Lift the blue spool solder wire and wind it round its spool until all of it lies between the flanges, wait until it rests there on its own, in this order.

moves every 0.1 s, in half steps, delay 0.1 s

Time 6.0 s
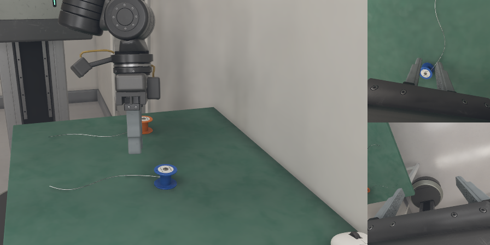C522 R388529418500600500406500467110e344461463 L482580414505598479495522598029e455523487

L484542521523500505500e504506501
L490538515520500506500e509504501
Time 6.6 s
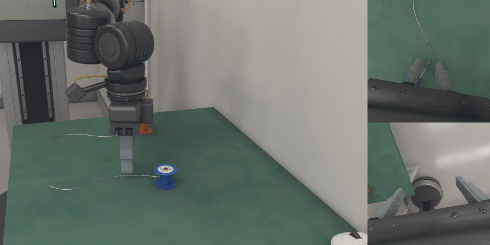C522 R388529418500600500406500467110e344461463 L479591419501600499495501600029e457524487

hold
L498498499
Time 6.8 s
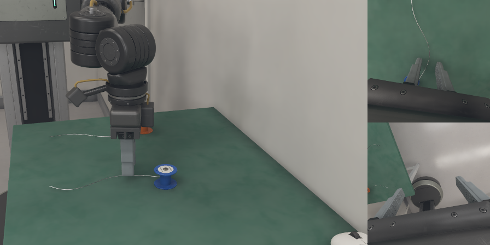C522 R388529418500600500406500467110e345462463 L479591419500600500495500600029e458525487

hold
hold
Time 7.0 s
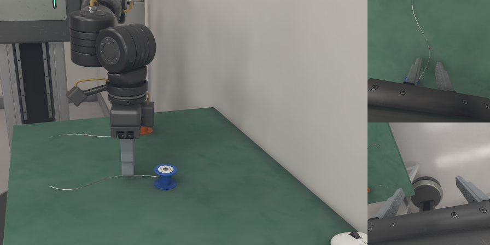C522 R388529418500600500406500467110e345462463 L479591419500600500495500600029e458525487

L500502500
L500504500
L500508500e498520503
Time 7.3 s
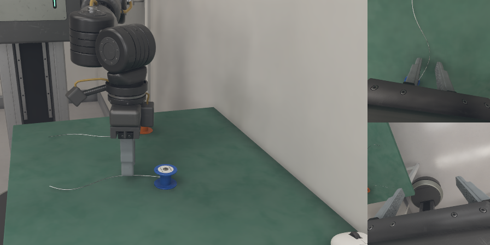C522 R388529418500600500406500467110e345462463 L479591419500600500495500600029e458525487

L500512500e501526503
L500514500e499530504
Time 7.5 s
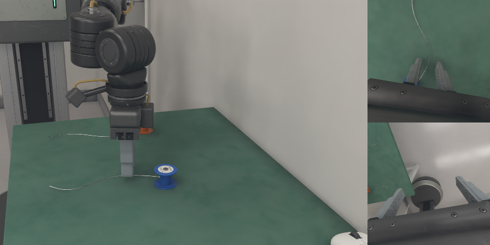C522 R388529418500600500406500467110e344461463 L479592419500600500495500600029e458526488

L500512500e501522503
L500508500e501520503
